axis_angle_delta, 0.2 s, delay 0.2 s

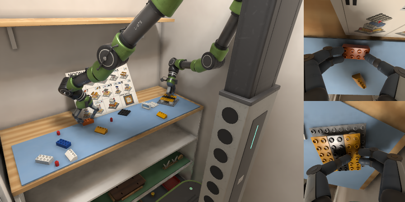R 506 -216 39, -1 0 -100, 44 -90 0, 15, tips 0 -16 127, 12 17 130, -12 16 130. L 567 395 30, 0 0 -100, -5 -100 0, 44, tips 0 31 129, 12 -30 131, -12 -30 131. Base. Camera -391 725 626, 68 -58 -44, -64 -77 3

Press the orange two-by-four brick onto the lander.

right position: 0.0 0.0 0.1; rotation: -0.53 0.85 0.02 0.1; gripper: 1.7; thumb: 0.0 -0.2 0.0; index: 0.0 0.1 0.0; middle: 0.0 0.1 0.0
left position: 0.1 -0.8 0.4; rotation: -0.11 0.22 0.97 0.5; gripper: 2.9; thumb: 0.0 -0.8 -0.3; index: 0.0 0.6 -0.2; middle: 0.0 0.6 -0.2
base: 0.0 0.0 0.0
